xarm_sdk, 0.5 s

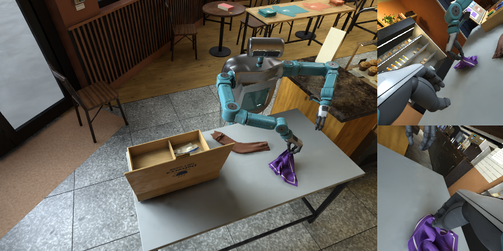R 622 -18 98, 1 2 -100, 63 77 2, 0, tips 14 35 126, 19 49 125, 5 48 125. L 544 209 152, 27 -21 -94, -73 58 -34, 30, tips 15 -25 124, 21 -69 126, 4 -69 125. Base. Camera 1232 -857 1162, -68 22 -70, 32 95 -2
right.set_servo_cartesian([621.7, -18.3, 98.2, 178.6, 0.0, 140.7])
right.set_gripper_position(0)
right.move_thumb(13.8, 34.9, 126.1)
right.move_index(19.3, 49.1, 125.1)
right.move_middle(4.6, 48.2, 125.0)
left.set_servo_cartesian([544.0, 208.9, 152.1, -159.9, 0.0, -128.5])
left.set_gripper_position(262)
left.move_thumb(14.6, -24.6, 124.4)
left.move_index(21.3, -68.9, 125.8)
left.move_middle(4.3, -69.5, 125.2)
base.move(0.0, 0.0, 0.0)

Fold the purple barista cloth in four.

right.set_servo_cartesian([608.1, 34.2, 63.9, 180.4, 0.0, 153.0])
right.move_thumb(17.2, 62.6, 115.8)
right.move_index(19.5, 34.5, 118.9)
right.move_middle(5.0, 41.7, 121.2)
left.set_servo_cartesian([544.0, 208.9, 152.2, -159.9, 0.0, -128.5])
left.set_gripper_position(263)
left.move_thumb(14.7, -24.4, 124.4)
left.move_index(21.3, -69.0, 125.7)
left.move_middle(4.3, -69.6, 125.1)
base.move(0.1, -0.2, 0.0)
